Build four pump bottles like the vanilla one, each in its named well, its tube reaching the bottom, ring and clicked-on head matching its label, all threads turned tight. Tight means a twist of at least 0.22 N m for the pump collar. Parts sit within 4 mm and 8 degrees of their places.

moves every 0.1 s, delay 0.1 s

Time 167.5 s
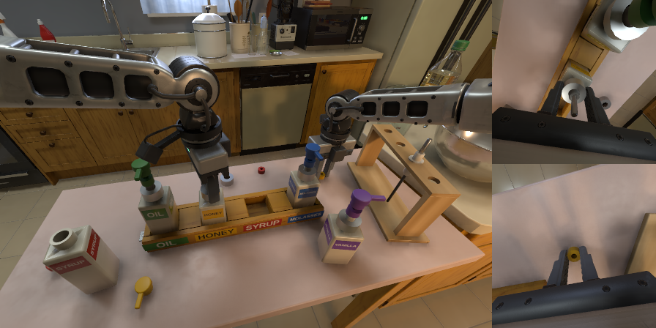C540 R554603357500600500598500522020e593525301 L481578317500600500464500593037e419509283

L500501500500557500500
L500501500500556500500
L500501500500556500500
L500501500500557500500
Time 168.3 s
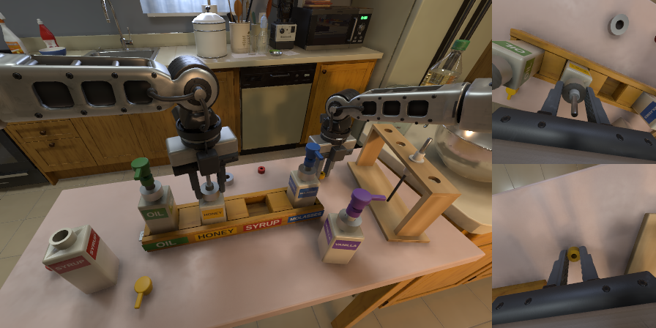C540 R554603357500600500598500522020e593525301 L481578318500600500596500527037e417515284

L500501500500556500500
L500501500500556500500
L500501500500552500500
L500501500500533500500
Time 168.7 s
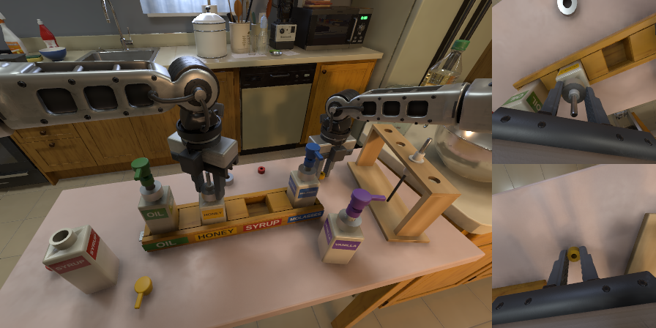C540 R554603357500600500598500522020e593525301 L481578318500600500585500447037e417518285

L500501500500509500511
L500501500500479500500e500495499
L500501500500455500500
L500499500500445500500
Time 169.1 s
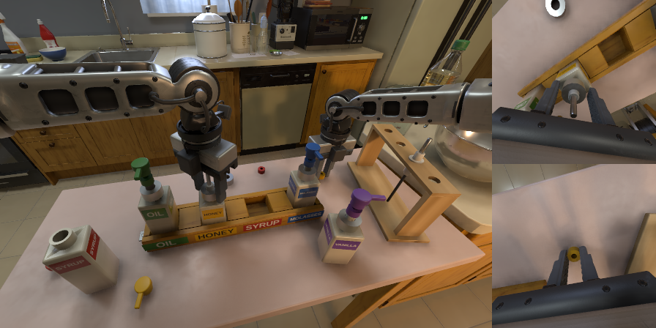C540 R554603357500600500598500522020e593525301 L481578317500600500586500450048e417518285

L500499500500444500500
L500500500500443500500
L500500500500443500500e501493499
L500500500500444500500
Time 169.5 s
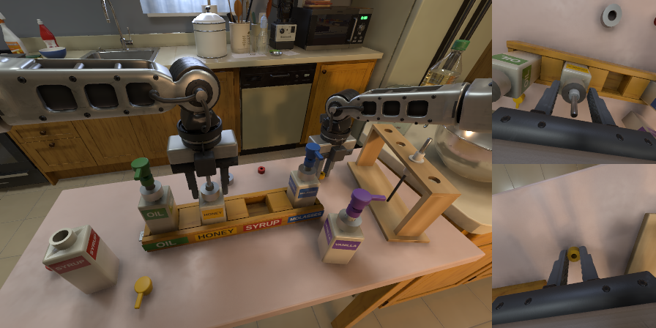C540 R554603357500600500598500522020e593525301 L481578317500600500595500531048e417516284

L500500500500444500500
L500500500500443500500e501492498
L500500500501443500500
L500500500501444500500
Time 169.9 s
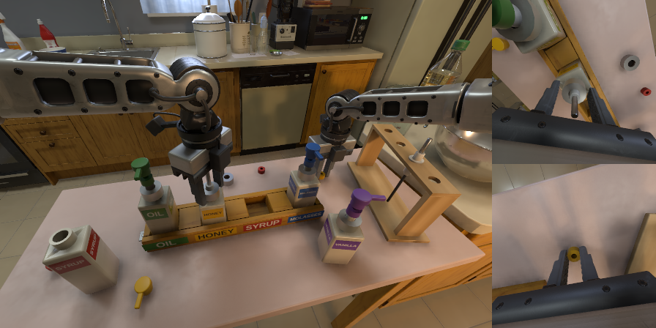C540 R554603357500600500598500522020e593525301 L481578318500600500541500591048e418513284

L500500499500444500500
L500500500500444500500e503490498
L500500500500443500500
L500499500500443500500
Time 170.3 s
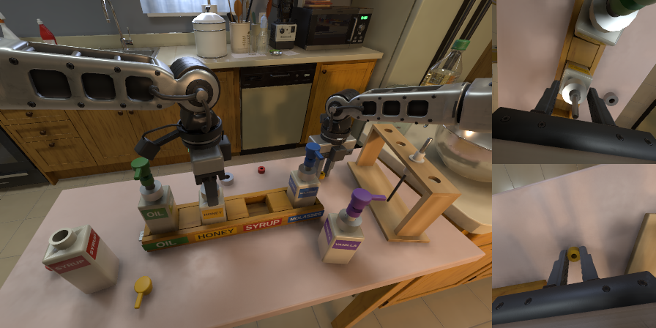C540 R554603357500600500598500522020e593525301 L481578317500600500460500592048e419509283

L500500500500444500500
L500500501500444500500
L500500500500443500500e504488497
L500500500500443500500
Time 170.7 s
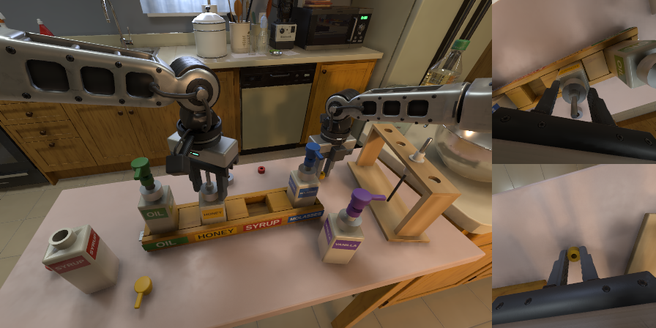C540 R554603357500600500598500522020e593525301 L481578317500600499405500532048e420506282

L500500500500448500500
L500500500500467500500
L500500500500491500484
L500500500500521500500
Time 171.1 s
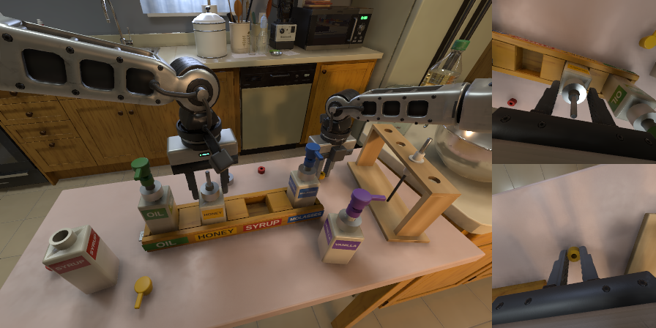C540 R554603357500600500598500522020e593525301 L481578317500600500404500472048e422502281

L500500500500545500500
L500500500500555500492
L500500500500556500500e496508502
L500500500500556500500
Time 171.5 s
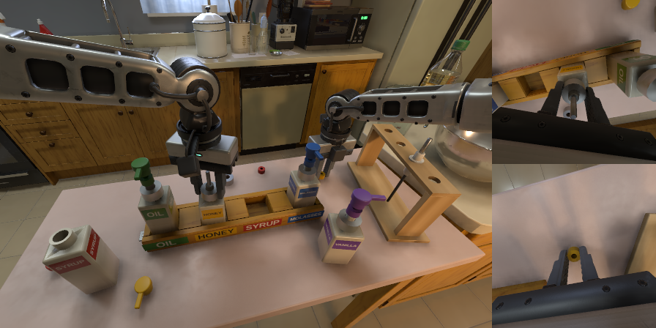C540 R554603357500600500598500522020e593525301 L481578317500600499406500535037e420505282

L501500500500557499500
L501500500500557499500
L501500500500557499500
L501500500500557499500e497507501
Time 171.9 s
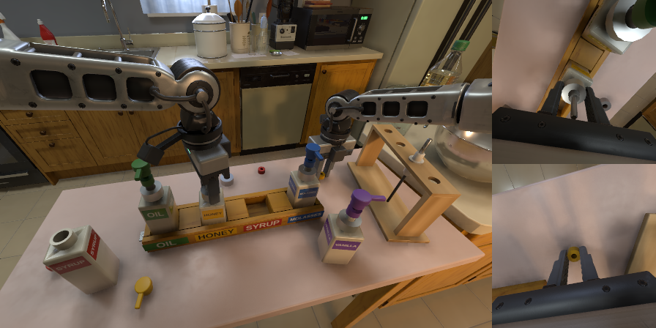C540 R554603357500600500598500522020e593525301 L481578317500600499463500593037e419510283

L500500500500556499500
L501500500500556499500
L501500500500557499500
L501500500500557500500
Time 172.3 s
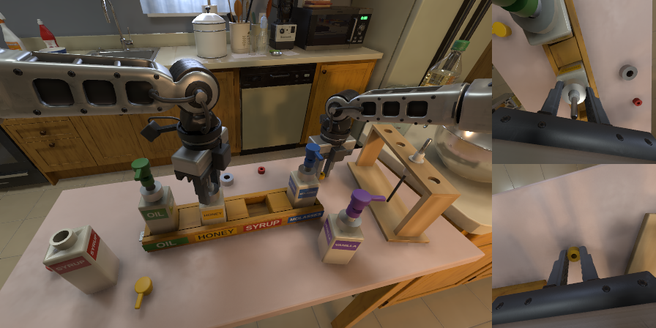C540 R554603357500600500598500522020e593525301 L481578317500600500544500590037e418513284

L500500500500557500500
L500500500500556499500e498504500
L500500500500556499500
L501500500500557500500
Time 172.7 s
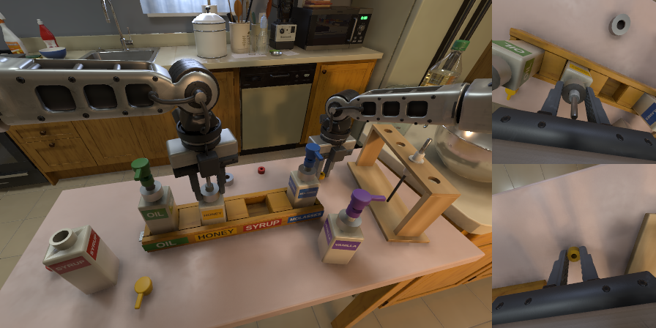C540 R554603357500600500598500522020e593525301 L481578317500600500596500528037e417516284

L501500500500557500500
L501500500500556500500
L500500500500553499500
L500500500500534499500
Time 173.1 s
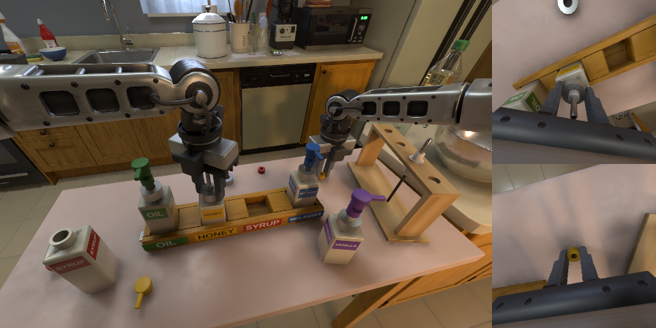C540 R554603357500600500598500522020e593525301 L481578317500600500585500448037e417519285

hold
L500500500500502500500
hold
hold
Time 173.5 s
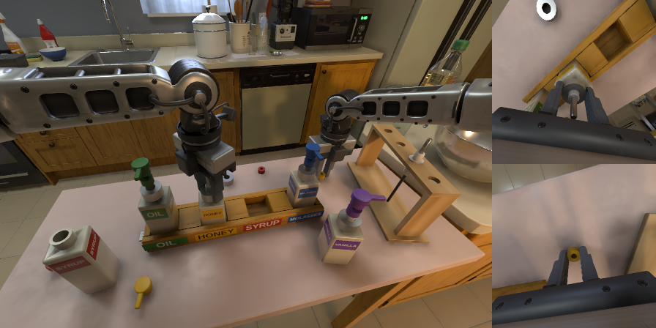C540 R554603357500600500598500522020e593525301 L481578317500600500573500431037e416520285

L500500500500476500511e502495500
L500500500500453500500
L501500499500444499500
L501500500500444499500
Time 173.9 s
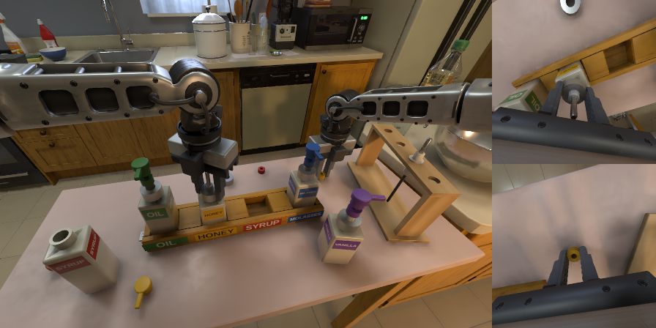C540 R554603357500600500598500522020e593525301 L481578318500600500595500469037e417518285

L500500500500444500500e501493499
L500500500500443500500
L500500500500443500500
L500500500500444500500
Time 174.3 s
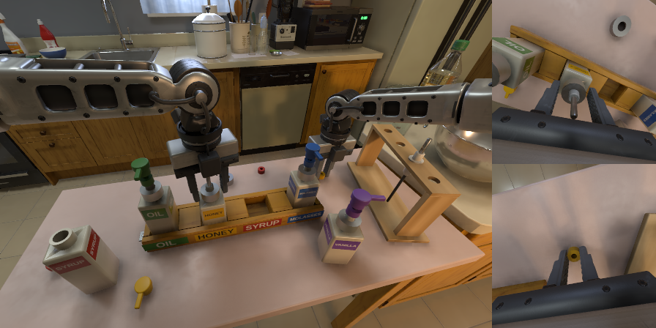C540 R554603357500600500598500522020e593525301 L481579317500600500587500550048e417516284

L500500500500444500500e501491498
L500500500500443499500
R500500500 L500500500500443500500
L500500500500444500500
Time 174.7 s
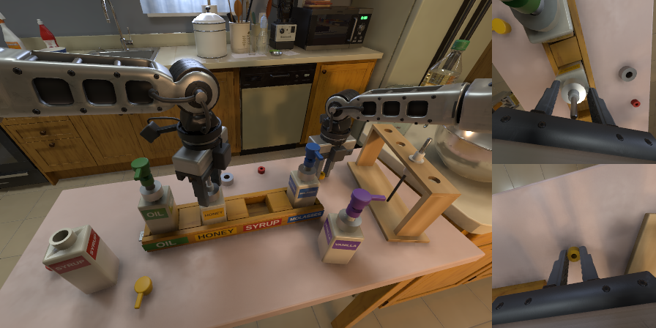C540 R554603357500600500598500522020e593525301 L481578318500600500521500598048e418513284

L500500500500444500500
L500500500500444500500e503489498
L500500500500443500500
L500499500500443500500
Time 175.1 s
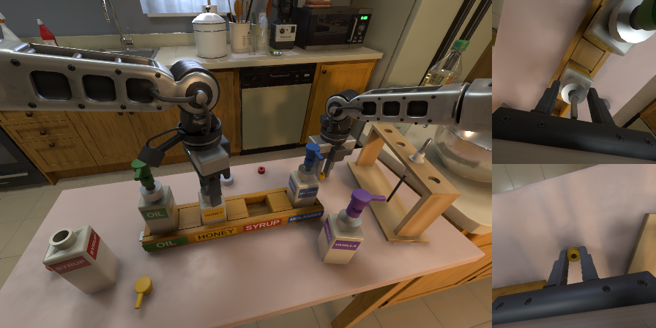C540 R554603357500600500598500522020e593525301 L481579317500600500442500582048e419510283

L500500499500444500500
L500500500500448500500
L500500500500467500500
L500500500500491500483
